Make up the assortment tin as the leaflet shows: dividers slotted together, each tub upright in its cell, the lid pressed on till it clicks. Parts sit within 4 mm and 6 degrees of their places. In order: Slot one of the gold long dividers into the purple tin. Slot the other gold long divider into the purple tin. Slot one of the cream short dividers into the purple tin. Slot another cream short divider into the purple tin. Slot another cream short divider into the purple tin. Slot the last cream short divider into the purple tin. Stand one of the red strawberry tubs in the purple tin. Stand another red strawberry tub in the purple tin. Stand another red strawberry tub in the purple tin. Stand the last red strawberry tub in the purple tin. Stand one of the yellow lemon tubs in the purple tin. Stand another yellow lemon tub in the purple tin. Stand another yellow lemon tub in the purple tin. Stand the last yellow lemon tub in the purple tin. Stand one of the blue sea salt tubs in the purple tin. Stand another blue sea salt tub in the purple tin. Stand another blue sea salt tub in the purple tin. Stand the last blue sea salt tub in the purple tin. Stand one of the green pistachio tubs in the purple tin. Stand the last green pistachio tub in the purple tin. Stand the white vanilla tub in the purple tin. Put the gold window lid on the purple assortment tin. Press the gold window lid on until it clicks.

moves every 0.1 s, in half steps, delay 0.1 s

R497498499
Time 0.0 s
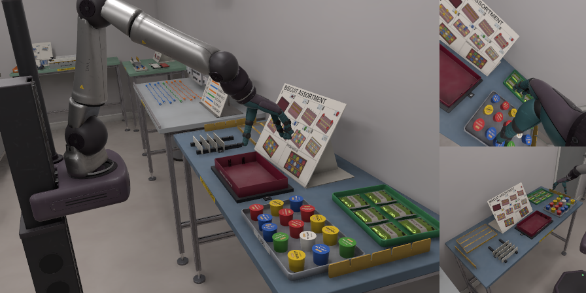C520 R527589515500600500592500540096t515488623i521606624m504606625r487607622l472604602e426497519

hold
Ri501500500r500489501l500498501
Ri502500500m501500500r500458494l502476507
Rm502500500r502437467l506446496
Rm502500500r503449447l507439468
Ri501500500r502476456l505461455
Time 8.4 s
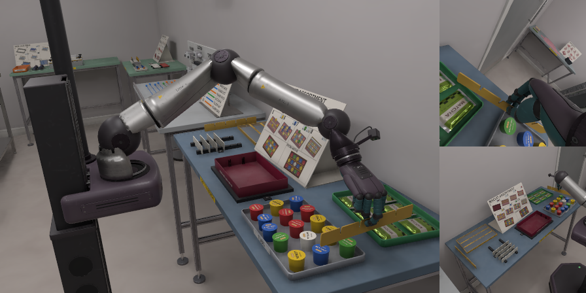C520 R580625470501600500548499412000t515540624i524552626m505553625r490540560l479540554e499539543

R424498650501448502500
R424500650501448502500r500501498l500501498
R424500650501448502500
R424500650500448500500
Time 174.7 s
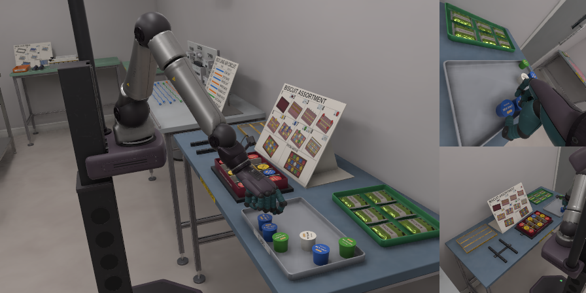C520 R524638498500600500583500444029t517516607i516577607m506544574r490540566l479539559e455515541

R499526503499500498500
R498514501
hold
hold
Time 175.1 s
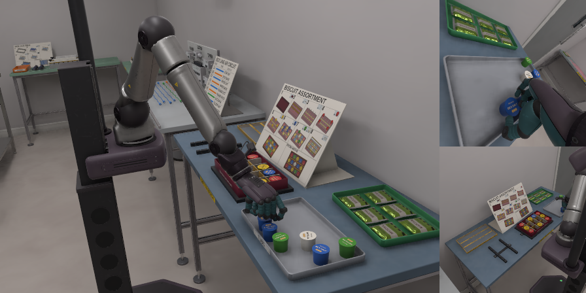C520 R524642498500600500583499444029t516516607i516577608m506544574r490540566l479539559e458518539

hold
Rt500505500i500495500
hold
Ri500495500
Rt501503500i501495500
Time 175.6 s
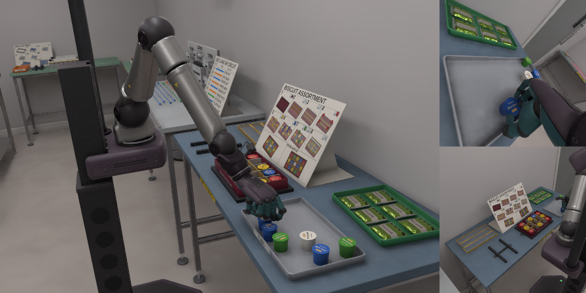C520 R524642498500600500583499444022t516521607i517572608m506544574r490540566l479539559e458518539

Ri501495500
Rt500498499i500499499
Rt499501499i500498499m500500498r500500498l500500499
Rt499503499i500498499m500500497r500500497l501500497
R498490501i501497499m500500497
R498474501t501504499i501495499m500500497r500500497
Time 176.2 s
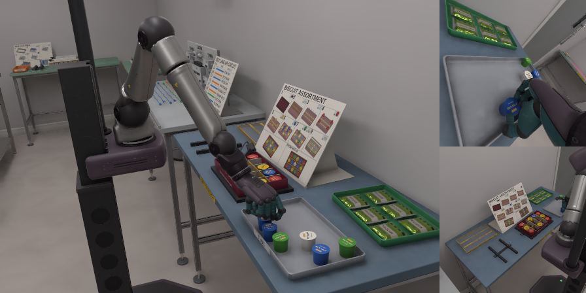C520 R524642498500600499583499444022t516521607i517571607m506544572r490540564l479539558e458518539

R498450507m500500497r500500497l500500497
R497422518m500500497
R497416547500498500500m500500497r500500497
R496430588502494499500m500500497l500501498
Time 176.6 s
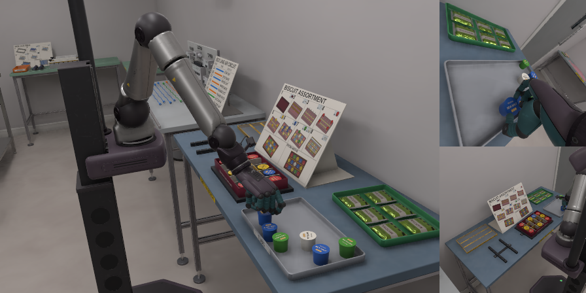C520 R524634499501600499582499443021t517521607i517571608m506544568r491540561l479539554e453512544

R494456628502492499500
R492478654504492499500m500501498r499501498
R491490668504492499500
R490496672503492497500l500501499
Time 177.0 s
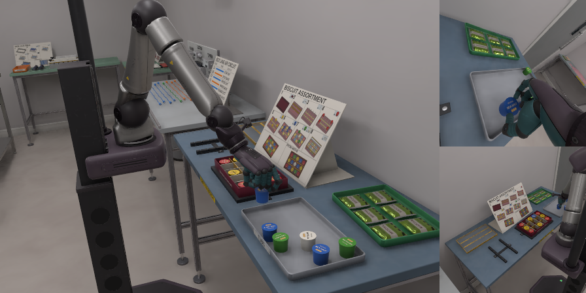C520 R523627519501600500585499447022t517521607i517571608m506544565r490541558l479540553e452504560

R489498670501492497500m500500499r500502499
R490498666501492497500
R491500661502492499500
R491502657504492499500
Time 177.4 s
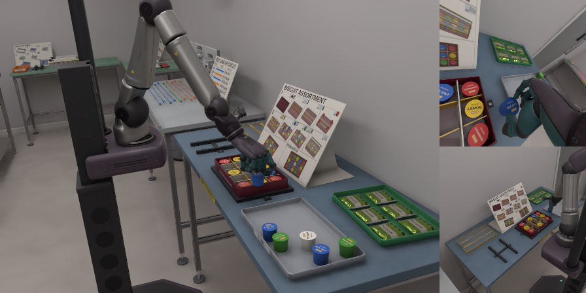C520 R522627546502600501587499450022t517521607i517571608m506545564r490543557l478541552e454501580

R492506642504492499500
R494510609
R497512573502496499500
R497512537
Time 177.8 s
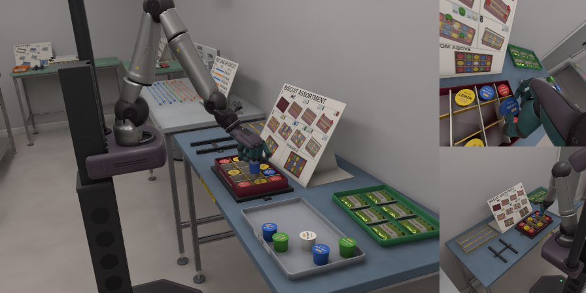C520 R521628567503600503589499453022t517521607i517571608m506545564r490543557l478541552e454501594

R499510515
hold
hold
hold
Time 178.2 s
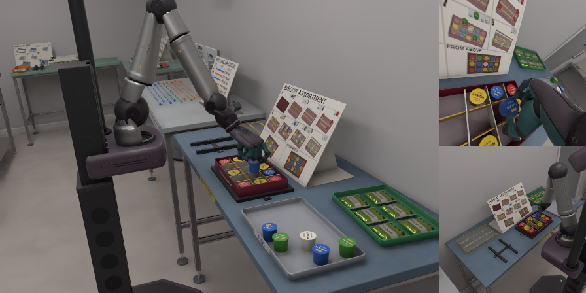C520 R521629570503600503589499454022t517521607i517571608m506545564r490543557l478541552e455501595

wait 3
R497500497
hold
hold
R499498498
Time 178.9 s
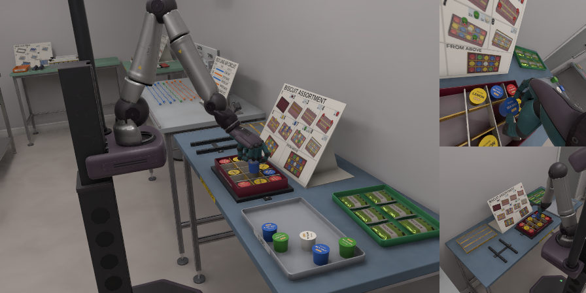C520 R521630570503600503589499454022t517521607i517571608m506545564r490543557l478541552e455501595

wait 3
R498508501496498501500
R496520501494498502500
R496534501
R496542501
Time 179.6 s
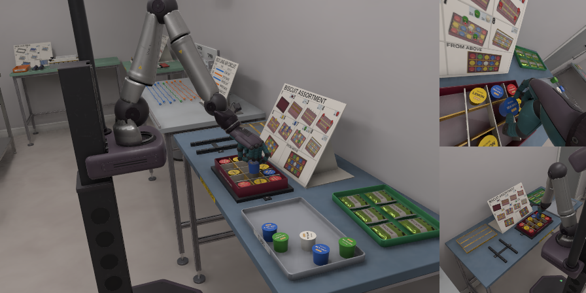C520 R521631570502600502589499455022t517521607i517571608m506545564r490543557l478541552e457503596

R497548499e551526489
R497548499e552526487
R497540499e544524487
R497530499e531518492
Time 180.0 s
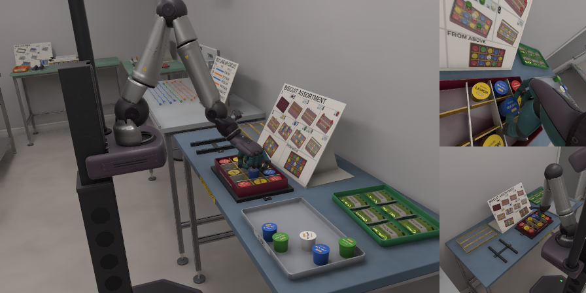C520 R521639570502600501589499455022t517521607i517571608m506545564r490543557l478541552e465507595

Re518512496
hold
hold
hold
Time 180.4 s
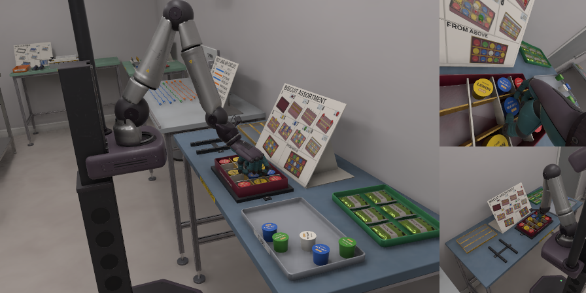C520 R521642570502600501589499455022t517521607i517571608m506545564r490543557l478541552e467508595

Rt499502499i500496498
Rt500501500i500499500
Rt500499500i500501500
Rt499496500i500503500
Rt499495500i500504500
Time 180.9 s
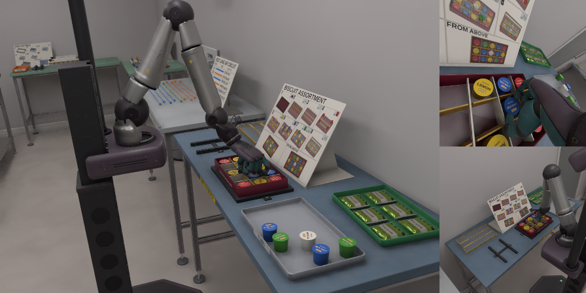C520 R521642570502600501589499455022t517520607i517571608m506545564r490543557l478541552e468508595

Rt500498500i500504500m500500502r500499502l500500501
Rt500499500
hold
R498498501
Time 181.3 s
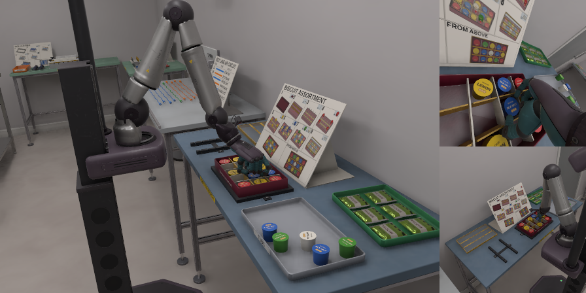C520 R521642570502600501589499455028t517517607i517576608m506545566r490542559l478541553e467508595

R500486500
R498470494
R501452470m500499503r500500502l500500502
R501442441t500501500m500499505
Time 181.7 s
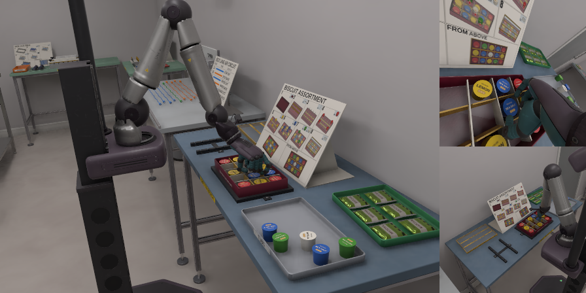C520 R521638569502600501589499455028t517517607i517576608m506544567r490542560l478541553e464506594

R504452404498500501500i499500500m500500505l501498503
R507466375m500500505r500500502l501498503
R508484354l501499504
R507492344r500500502
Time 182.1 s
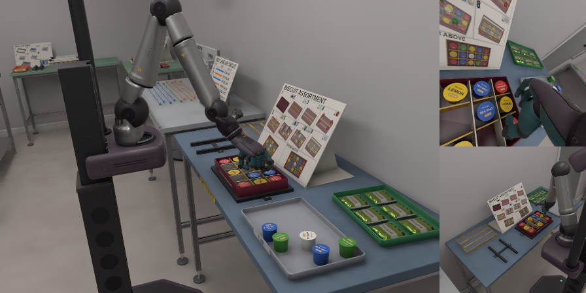C520 R522632552502600500589499455027t517518607i516576608m506544573r490542562l479539557e459503581

R506496340r500500502l500500502
R507498337500502500500r500500502
R506498336
R506498336r500499501
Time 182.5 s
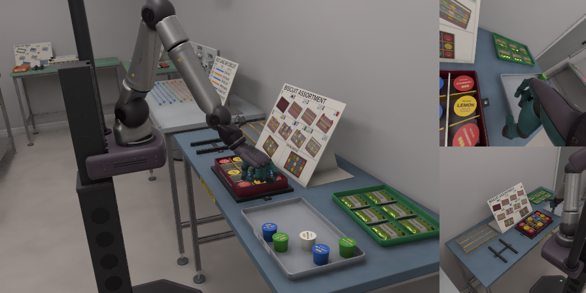C520 R524632527501600500589499455026t517518607i516576608m506544574r490542565l479539559e455506558

R504498336500500500500r500499501
R505498338
R505500344
R504504355500502500500r500500501
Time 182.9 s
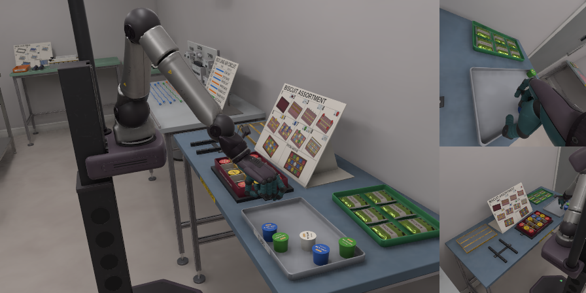C520 R525632502500600500589500455026t517518607i516576608m506544574r490541565l479539559e446514536

R504508385
R503514419
R500514456
R500512481
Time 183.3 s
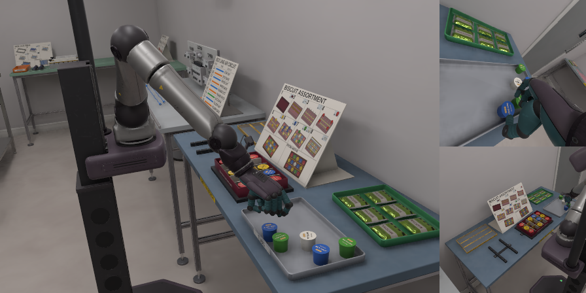C520 R526634486500600501589500455026t517518607i516576608m506544574r490541566l479539559e442523525

R498508494
hold
hold
hold
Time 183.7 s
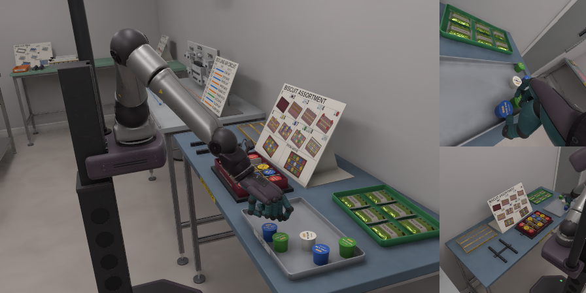C520 R526635485500600500589500455026t517518607i516576608m506544574r490541566l479539559e442524524

hold
hold
R499498503
hold
R499498504
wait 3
R496504501t499498500i500502500
R496514501498500501500
R497526503
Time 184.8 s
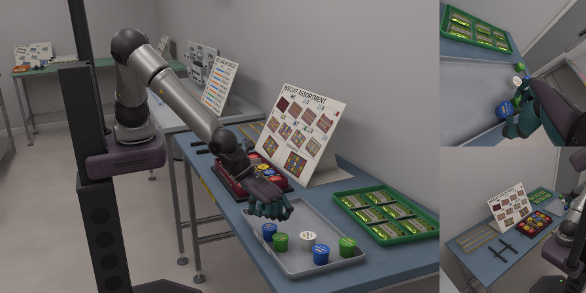C520 R526635486500600500589500454027t516518607i516576608m506544574r490541566l479539559e442524524

R499534503
R499532504
R498526501
hold
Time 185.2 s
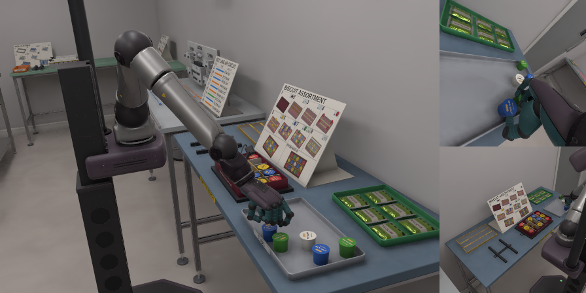C520 R526640486500600500589500454029t516516607i516578608m506544574r490541566l479539559e445525524

hold
R499500503
hold
hold
Rt501505500i500496500
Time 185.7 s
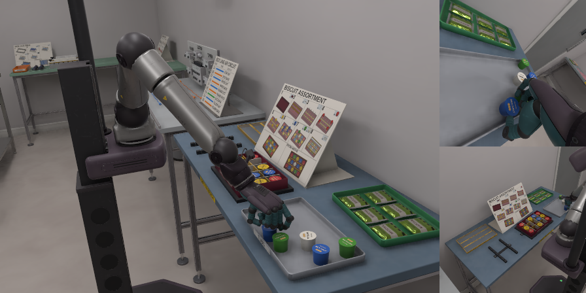C520 R526642486500600500589500454029t516516607i516578608m506544574r490541566l479539559e446526523

hold
Ri501495500
Rt501503500i501495500
Ri501495500
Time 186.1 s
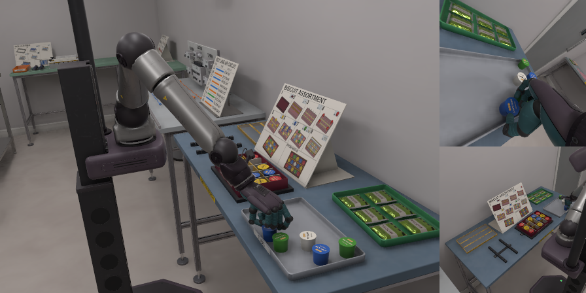C520 R526642486500600500589500454022t517521607i517573608m506544574r490541566l479539559e446526523

Rt500500499i500497500
Ri500498499r500500499
Rt499502498i500497498m500500497r500500497l501500498
R499490503t500503499
R499476503t500504499i501495498m500500497r500500497l501500497
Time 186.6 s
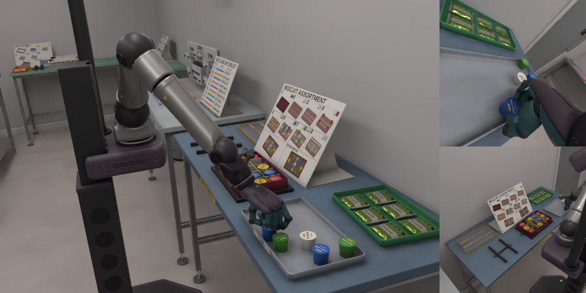C520 R526642486500600500589500454022t517521606i517571608m506544573r490541565l479539559e446526523

R498450507m500500497r500500497
R497422516m500500497r500500497l500500497
R494414544m500500497r500500497
R488428584
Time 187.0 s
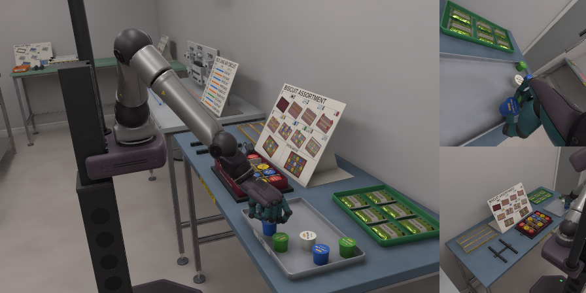C520 R526634487500600500589500454021t517521607i517571608m506544568r490540561l479539555e442520528

R485454625501500497500m500500497r500501498l500501498
R481478652
R479492663
R478496668502500499500m500501499r499501499l500501499
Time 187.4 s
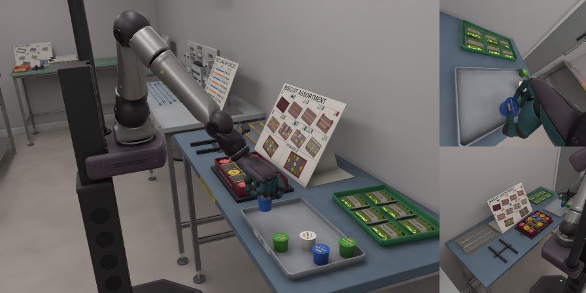C520 R524627506501600500589499454021t517521607i517571608m506544565r490541559l479540553e445509544

R477498670
R477498670504500499500
R479498670e518468635
R478498668e505474629
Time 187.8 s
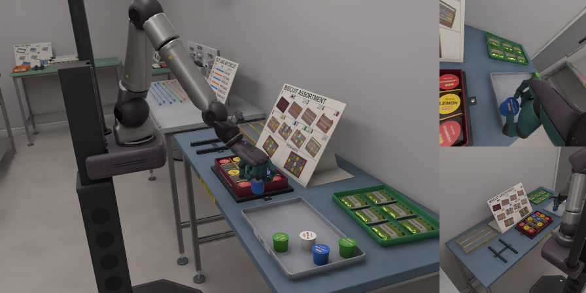C520 R520627533501600501589499454022t517521607i517571608m506545565r490542558l478541552e450502566

R478498668502500499500e494480622
R478498668502500499500e486484616
R479498670e478488604
R478500668502500499500e473490589
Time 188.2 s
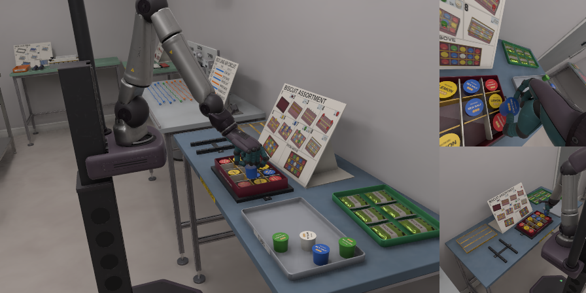C520 R517627559502600502589499454022t517521607i517571608m506545565r490542558l478541552e449499585

R477502666502500499500
R477504657
R478508636502500499500
R482512603
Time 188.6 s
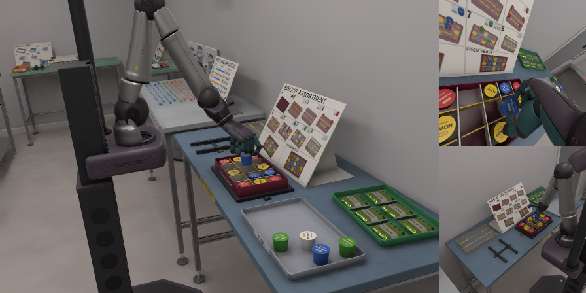C520 R515627582503600502589498455022t517521607i517571608m506545565r490542558l478541552e446498595

R488514565
R494512534
R498508513
R499506503
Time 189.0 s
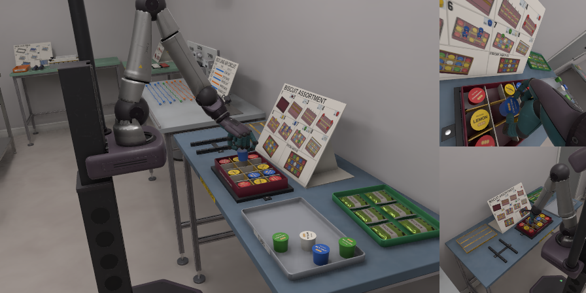C520 R512629596503600502589498455022t517521607i517571608m506545565r490542558l478541552e446499601

R499502498502500499500
hold
hold
hold
